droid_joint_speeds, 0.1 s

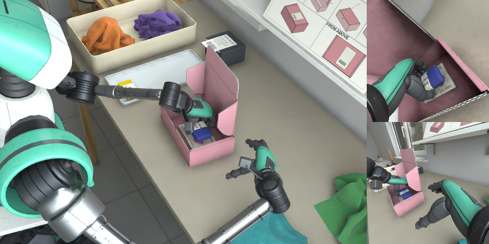R joints 40 41 -19 82 105 -70 -16, 554 -176 915, -24 71 -67, 82 51 25, 96, tips 15 -12 123, 21 105 124, 4 106 126, -12 107 122, -28 105 102. L joints 47 17 -50 101 6 -93 43, 544 55 823, 1 18 -98, -100 3 0, 53, tips 14 -14 124, 21 -82 125, 4 -82 125, -12 -81 122, -27 -78 110. Torso joints 219. Base. Camera 57 -855 1871, 31 64 -70, 91 -42 1

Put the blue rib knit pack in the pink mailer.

[0.00, 0.00, 0.00, 0.00, 0.00, 0.00, 0.00, 0.00, 0.000, 0.000, 0.000, 0.000, 0.000, 0.000, 0.000, 0.000, 0.000, 0.000, 0.000, 0.000, 0.000, 0.000, 0.000, -0.03, 0.02, -0.01, 0.00, -0.01, 0.04, 0.02, 0.61, -0.010, 0.060, 0.010, 0.000, -0.040, 0.000, 0.000, -0.027, 0.004, -0.003, -0.011, 0.001, 0.000, 0.000, 0.000, 0.000, 0.000, 0.000, 0.00]
